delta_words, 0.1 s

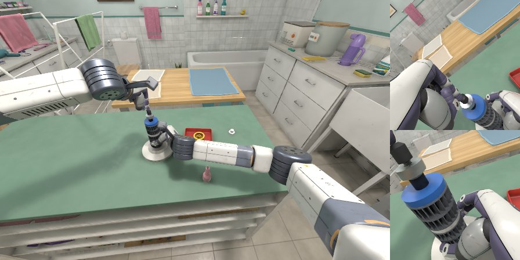R -174 479 472, -80 57 20, 24 0 97, 49, tips 16 13 124, 24 76 125, 6 77 125, -10 43 56, -22 42 51. L -181 317 465, 5 98 19, -1 19 -98, 0, tips 21 -44 80, 17 -48 124, 6 -43 74, -10 -40 67, -22 -39 59. Base. Camera 1387, 0 67 74, 100 0 0

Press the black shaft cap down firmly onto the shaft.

R down 2 away 1 tipaway 0 close 15t500523496i499489498m499489497r500500500l501499501 L up 16 away 4 tipaway 0t500500500i500502499m500500500r500501500l500500500 B500500500
